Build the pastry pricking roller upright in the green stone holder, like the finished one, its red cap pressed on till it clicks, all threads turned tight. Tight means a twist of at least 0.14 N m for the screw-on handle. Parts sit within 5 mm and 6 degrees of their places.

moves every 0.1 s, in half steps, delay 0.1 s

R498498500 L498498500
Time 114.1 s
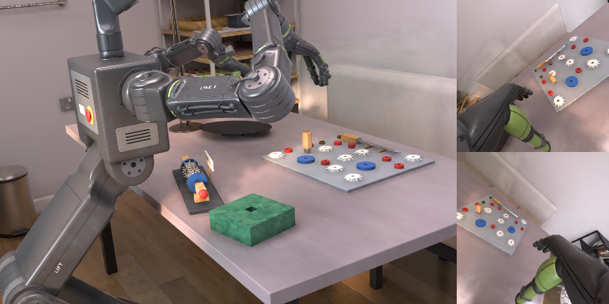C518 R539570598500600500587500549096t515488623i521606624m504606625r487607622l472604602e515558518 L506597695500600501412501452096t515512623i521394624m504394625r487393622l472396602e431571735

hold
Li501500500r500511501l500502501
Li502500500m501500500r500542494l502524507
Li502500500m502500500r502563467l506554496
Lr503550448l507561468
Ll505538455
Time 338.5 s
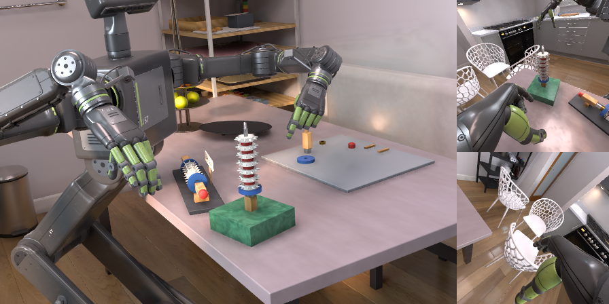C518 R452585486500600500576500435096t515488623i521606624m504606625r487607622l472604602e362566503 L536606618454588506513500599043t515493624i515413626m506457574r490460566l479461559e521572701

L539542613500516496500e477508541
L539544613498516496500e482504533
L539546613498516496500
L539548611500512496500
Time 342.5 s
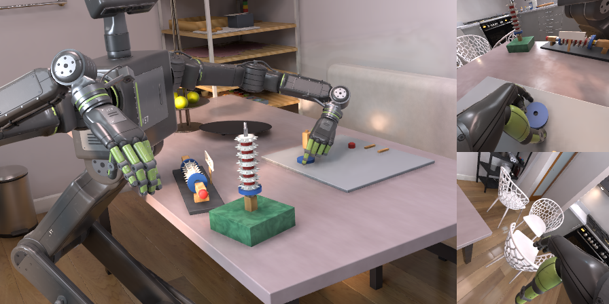C518 R451585486500600500576500435096t515488623i521606624m504606625r487607622l472604602e362566503 L552645678459591512528500596041t516491624i515414626m506457575r490460566l479461559e513584712

Lt499496500i500504500
Lt499496500i500504500
Li500504500
Lt499496500i500504500
Li500504500
Lt499496500i500504500
Lt500501500i500505500
hold
Li500505500
L500500502t499501500i500505500
Li500506500
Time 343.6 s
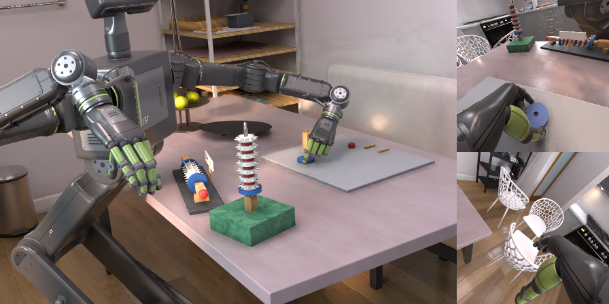C518 R452585486500600500576500435096t515488623i521606624m504606625r487607622l472604602e362566503 L552645678459591512528500596035t516489625i515422626m506457575r490460566l479461559e513584712

Li500506500
Lt500498500i500503499
L500500502t500493500i500506499m500500499r500500499l500500499
L500498502t501488499i501510498m500500497r500500497l500500497
L500494500t500489499l501500497
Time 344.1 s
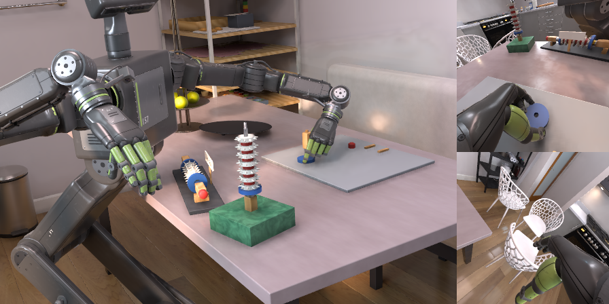C518 R452585486500600500576500435096t515488623i521606624m504606625r487607622l472604602e362566503 L552645679459591512528500596033t515489625i515425625m506457574r490460566l479461559e513584712

L498484498t500489499i501510498m500500497r500500497
L496462494m500500497r500500497l501499498
L495442486m500500497r500500497l501500498
L488432463m500500497r500500497l500500498
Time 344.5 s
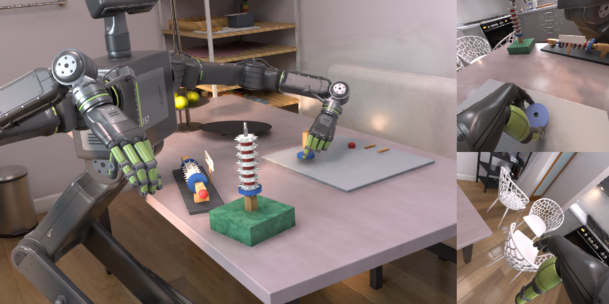C518 R452585486500600500576500435096t515488623i521606624m504606625r487607622l472604602e362566503 L552640678459591512528500596032t515488624i515425625m506457570r490460562l479460555e513583713

L480430439m500500497r500500497l500500498e497470512
L473434422
L471438416i501510499m500500497r500499498l500499498
L471442414500496500500
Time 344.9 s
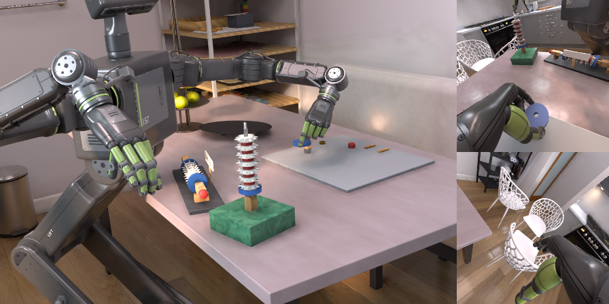C518 R452585486500600500576500435096t515488623i521606624m504606625r487607622l472604602e362566503 L547626664460591512528500596032t515488624i515425625m506456566r491460559l479460553e512577716

L471444414500494500500
L471442414498492502500t501490499m500499498r499499498l500499499
L471442414498488502500e513480485
L471442416498488500500
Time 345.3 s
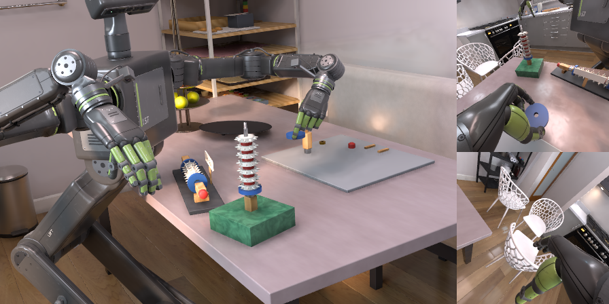C518 R452585486500600500576500435096t515488623i521606624m504606625r487607622l472604602e362566503 L541614646459591510524500597032t515488624i515425626m507456564r490459557l478459552e514575713

L471442416500488500500m500499499r500498499
L471442416500488500500
L471444416500488500500
L471444416498488500500
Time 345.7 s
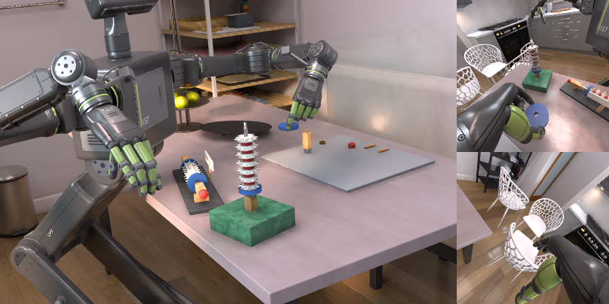C518 R452585486500600500576500435096t515488623i521606624m504606625r487607622l472604602e362566503 L534602627458591507515499599033t515488624i515425626m506455562r490457556l478459551e518570708

L471442416498488500500e523474459
L471442416500488500500e521466453
L471442416500488500500e521466447
L471446416498488502500e517468449
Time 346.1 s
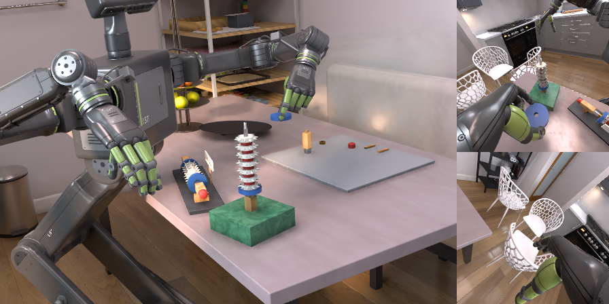C518 R452585486500600500576500435096t515488623i521606624m504606625r487607622l472604602e362566503 L528590609458591504506499600033t515488624i515425626m506455562r490457556l478459551e522565699

L471444416498488500500
L469452414500488500500
L468460410500488500500
L468474410498490500500
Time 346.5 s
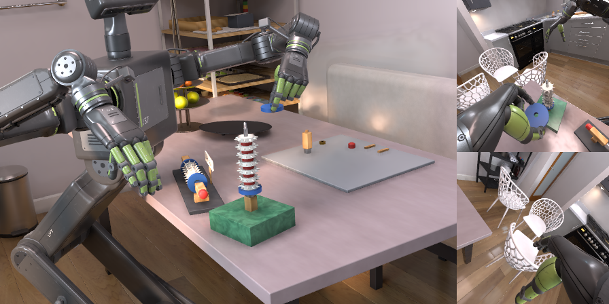C518 R452585486500600500576500435096t515488623i521606624m504606625r487607622l472604602e362566503 L521579589458591500498499600033t515488624i515425626m506455562r490457556l478459551e526558686

L469488414498490500500e504474436
L476498430
L481502449
L488504471498498500500
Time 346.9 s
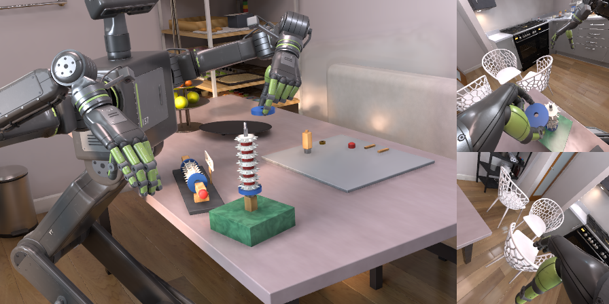C518 R452585486500600500576500435096t515488623i521606624m504606625r487607622l472604602e362566503 L515577572458591497492500600033t515488624i515425626m506455562r490457556l478459551e527552672

L495502488
L498500498
hold
hold
hold
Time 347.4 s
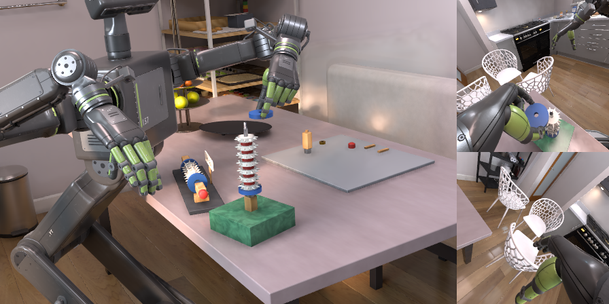C518 R452585486500600500576500436096t515488623i521606624m504606625r487607622l472604602e362566503 L514578569458591496491500600033t515488624i515425626m506455562r490457556l478459551e527553668

hold
L500496506
hold
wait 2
L494500502
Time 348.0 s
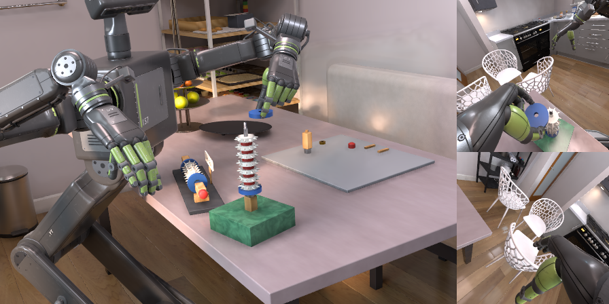C518 R452585486500600500576500435096t515488623i521606624m504606625r487607622l472604602e362566503 L514578569458591496491500600033t515488624i515425626m506455562r490457556l478459551e527553669

L488500499
L478502499
L468502498
L462502496
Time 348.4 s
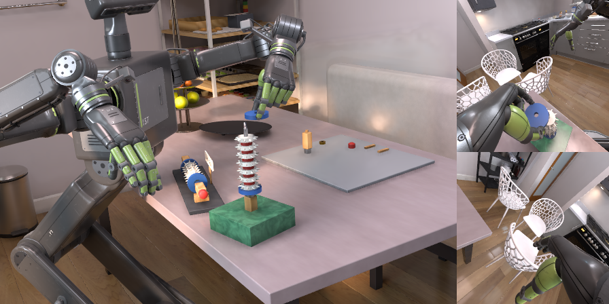C518 R452585486500600500576500435096t515488623i521606624m504606625r487607622l472604602e362566503 L510578568458591496492500600033t515488624i515425626m506455562r490457556l478459551e527552669

L464504496
L476506498
L488508501
L498512502
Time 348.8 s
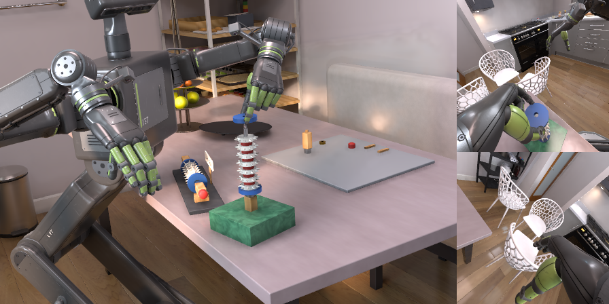C518 R452585486500600500576500435096t515488623i521606624m504606625r487607622l472604602e362566503 L505580567458591496491500600033t515488624i515425626m506455562r490457556l478459551e527552668

L500518502
L500524504
L500528504e502508502
L500526502
